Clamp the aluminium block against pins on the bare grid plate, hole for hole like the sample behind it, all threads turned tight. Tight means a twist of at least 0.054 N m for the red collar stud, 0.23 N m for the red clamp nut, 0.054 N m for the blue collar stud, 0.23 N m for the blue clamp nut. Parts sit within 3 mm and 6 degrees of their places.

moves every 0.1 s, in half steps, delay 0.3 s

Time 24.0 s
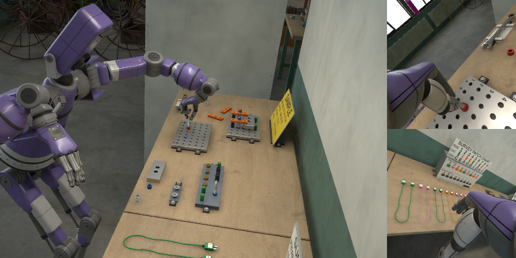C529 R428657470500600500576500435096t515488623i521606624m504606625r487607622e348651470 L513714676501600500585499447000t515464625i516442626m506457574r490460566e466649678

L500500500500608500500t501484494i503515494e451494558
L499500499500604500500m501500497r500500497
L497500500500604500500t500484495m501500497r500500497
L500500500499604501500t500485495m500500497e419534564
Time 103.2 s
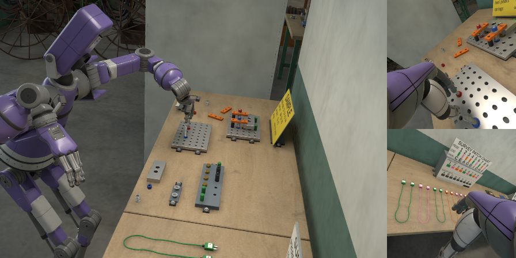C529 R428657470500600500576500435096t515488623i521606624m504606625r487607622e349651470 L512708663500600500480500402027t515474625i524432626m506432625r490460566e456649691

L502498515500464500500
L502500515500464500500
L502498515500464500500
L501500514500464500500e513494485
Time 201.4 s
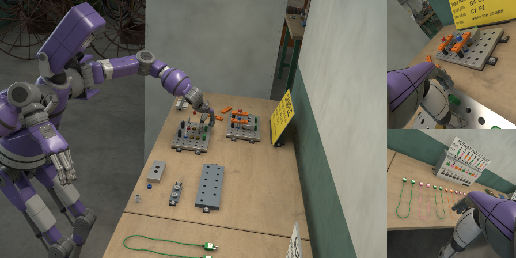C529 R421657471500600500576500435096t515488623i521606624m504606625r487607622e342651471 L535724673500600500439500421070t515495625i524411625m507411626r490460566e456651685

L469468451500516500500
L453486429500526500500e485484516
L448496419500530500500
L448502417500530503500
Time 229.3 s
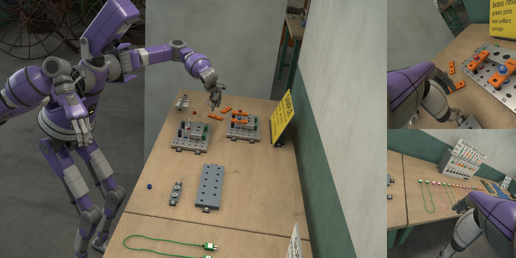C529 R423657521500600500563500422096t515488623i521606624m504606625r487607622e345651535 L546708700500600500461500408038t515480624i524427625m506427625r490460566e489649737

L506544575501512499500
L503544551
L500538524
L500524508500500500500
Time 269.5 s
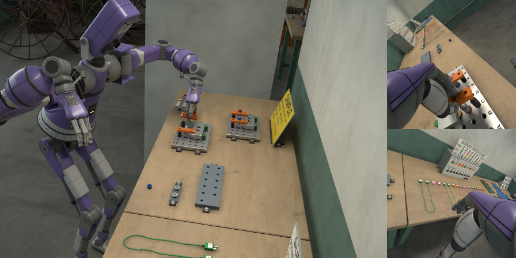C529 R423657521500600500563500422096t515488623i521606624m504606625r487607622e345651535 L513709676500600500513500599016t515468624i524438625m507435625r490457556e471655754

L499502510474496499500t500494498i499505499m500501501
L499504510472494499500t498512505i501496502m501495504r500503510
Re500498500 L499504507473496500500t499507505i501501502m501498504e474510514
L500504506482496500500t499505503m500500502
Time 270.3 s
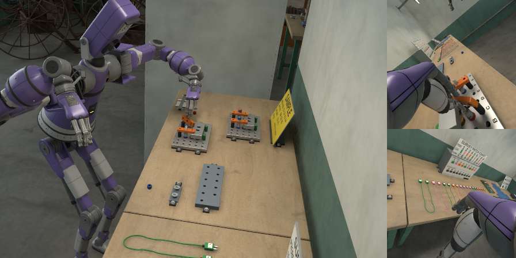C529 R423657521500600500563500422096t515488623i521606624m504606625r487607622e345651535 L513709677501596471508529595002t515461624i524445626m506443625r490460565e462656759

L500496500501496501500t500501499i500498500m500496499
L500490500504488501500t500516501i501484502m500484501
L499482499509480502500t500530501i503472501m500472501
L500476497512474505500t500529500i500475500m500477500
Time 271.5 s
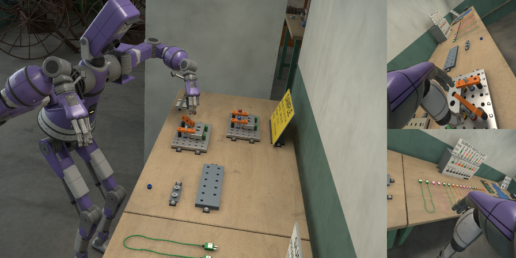C529 R423657521500600500563500422096t515488623i521606624m504606625r487607622e345651535 L514703677504599486471515594060t515491624i524416625m506416625r490460566e457655761

L503492497509472505500
L503494497507478504500
L500496497506486502500
hold
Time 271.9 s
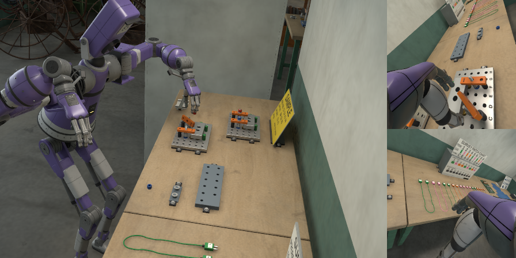C529 R423657521500600500563500422096t515488623i521606624m504606625r487607622e345651535 L514701676501600497446503584060t515491624i524416625m506416625r490460566e460654760

hold
hold
hold
hold
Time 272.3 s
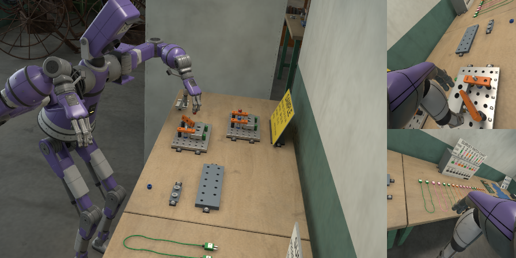C529 R423657521500600500563500422096t515488623i521606624m504606625r487607622e345651535 L514700676500600500439500579060t515491624i524416625m506416625r490460566e461654759

Lt500503501i498496501m499507498
Lt500510501i496488501m498526486
Lt500517499i494483499m499536467
Lt500517498i493485498m501528459
Li495491498m501514466
hold
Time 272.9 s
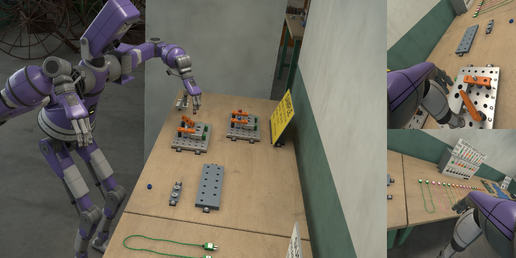C529 R423657521500600500563500422096t515488623i521606624m504606625r487607622e345651535 L514700676500600500439500579063t515501625i520403626m505443609r490460566e461654759

hold
Lm500500498
hold
B499495500
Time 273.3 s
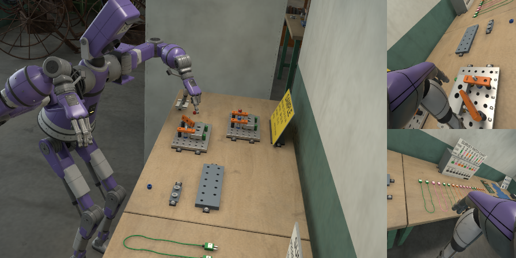C529 R423657521500600500563500422096t515488623i521606624m504606625r487607622e345651535 L514700676500600500439500579071t515512623i515395624m506457576r490460566e461654759

B496488501
B494480502
B492474502
L499498499 B491470502
B491469503
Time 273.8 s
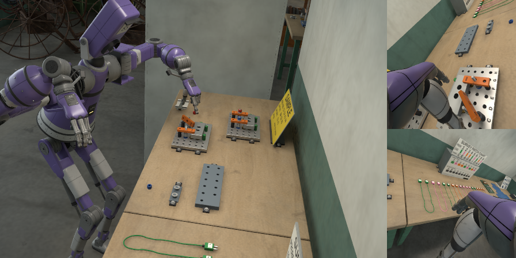C529 R422657519500600500563500422096t515488623i521606624m504606625r487607622e344651533 L513700675500600500439500579071t515512623i515396624m506456575r490460566e460654758

B491469503
B491470503
B492473502
B493477502
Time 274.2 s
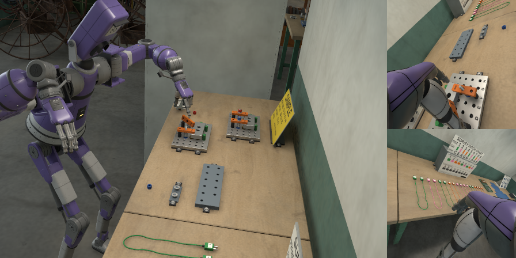C529 R413657510500600500563500423096t515488623i521606624m504606625r487607622e335651523 L503700666500600500439500579071t515512623i515396624m506456575r490460566e450654749

B495483501
B497490501
hold
hold
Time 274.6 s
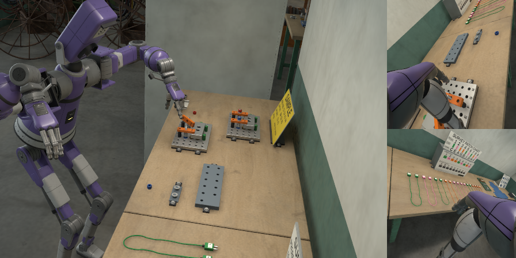C529 R405657500500600500564500423096t515488623i521606624m504606625r487607622e326651513 L493700657500600500438500578071t515512623i515396624m506456575r490460566e438654739

L509504508507500495500t500499500i500501500 B500500500
L516506512512498489500t500497501i500504501m500500499
L524510516519498485500t500499501i500499500
L528512522523498480500i500496499
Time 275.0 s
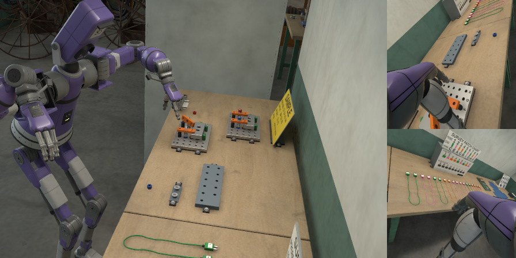C529 R404657499500600500564500423096t515488623i521606624m504606625r487607622e326651512 L492700656500600500438500578071t515512623i515396624m506456575r490460566e438654739

L534514525524498479500
L531514525524498479500m500500501
L531516522524498479500
L531518522526498480500
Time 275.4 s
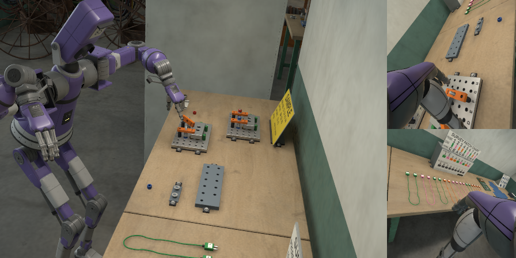C529 R404657499500600500564500423096t515488623i521606624m504606625r487607622e326651512 L498702661513598516436496577068t515510623i515398625m506456574r490460566e440654737

L533520524524498482500
L533522524520498483500
L528524522516498485500
L521520519513498488500
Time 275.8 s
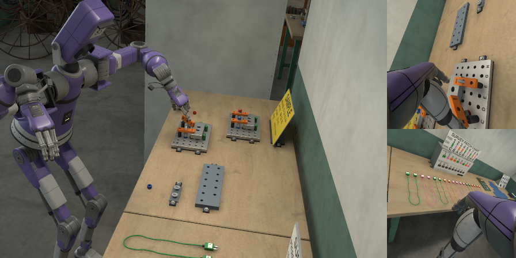C529 R404657499500600500564500423096t515488623i521606624m504606625r487607622e326651512 L505705666526591532435492575069t515510623i515396624m506456575r490460566e443654736

L512510511
hold
hold
hold
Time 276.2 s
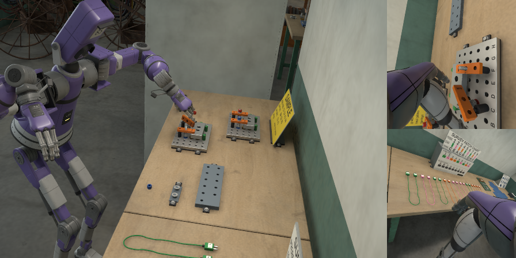C529 R404657499500600500564500423096t515488623i521606624m504606625r487607622e326651512 L511710672535583543432490573069t515510623i515396624m506456575r490460566e445655735

L500512497
L500522497501500499500
L501524499
L501524499
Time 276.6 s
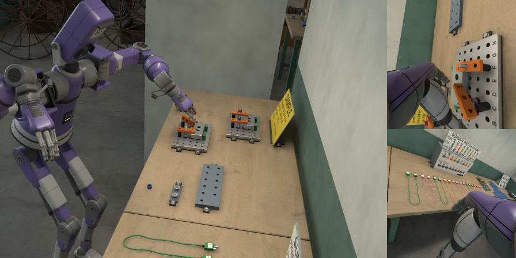C529 R404657499500600500564500423096t515488623i521606624m504606625r487607622e326651512 L512711672535583544432490573069t515510623i515396624m506456575r490460566e446655734

L500520500
L500514500
L500508500
hold
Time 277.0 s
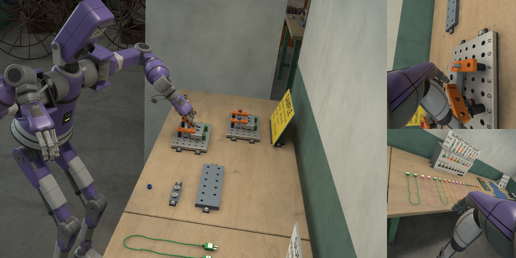C529 R404657499500600500564500423096t515488623i521606624m504606625r487607622e326651512 L512716672536582545432490573069t515510623i515396624m506456575r490460566e447656734

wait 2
Lt500491501i500505501
hold
Lt500492501i500506501
Lt500500501i500505500
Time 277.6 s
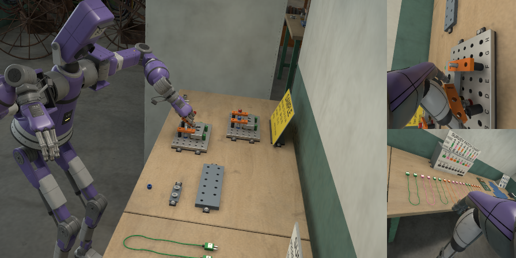C529 R404657499500600500564500423096t515488623i521606624m504606625r487607622e326651512 L512717672536582545432490573068t515510623i515396624m506456575r490460566e447656734

Lt500499500i500501500
Lt500489501i500507502m500500498r500500499
Lt501478500i500516502m501500497r500500497
Lt501474500i501525502m501500497
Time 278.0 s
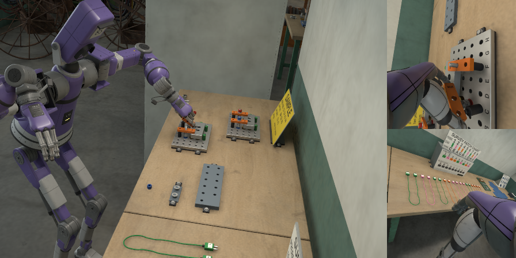C529 R404657499500600500564500423096t515488623i521606624m504606625r487607622e326651512 L512717672536582545432490573059t515504625i515404625m506456575r490460566e447656734

Lm500500497r500500497
Li501524501m500500497r500500497
Lm500500497
Lm500500497r500500497
hold
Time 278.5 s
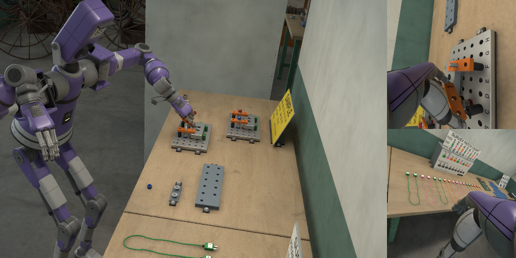C529 R404657499500600500564500423096t515488623i521606624m504606625r487607622e326651512 L512717672536582545432490573054t515500625i515404626m506456570r490460562e447656734

L499494499497500500500i501523501m500500497r500499497
L497482497493498502500
L499474499488494505500m500500497r500499498
L500474500479490508500
L503476503474486511500
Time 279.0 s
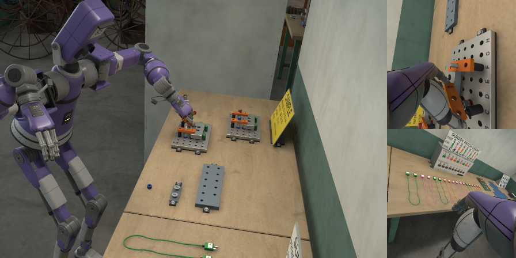C529 R404657499500600500564500423096t515488623i521606624m504606625r487607622e326651512 L512716672536583543432491573054t516500625i515405626m506456566r490459558e447656734

L503478505470486513500t500475499m500499499r500499499
L503480508468486515500
L503484508468484515500
L505490510467484513500
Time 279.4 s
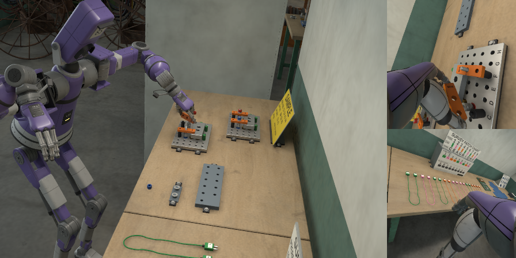C529 R404657499500600500564500423096t515488623i521606624m504606625r487607622e326651512 L512711671526591532427497568054t516500625i515405626m506456564r490458556e443655736

L506494511467484513500e478502513
L505496512467484513500e479508511
L503496511468486512500e479504508
L503498511468486515500
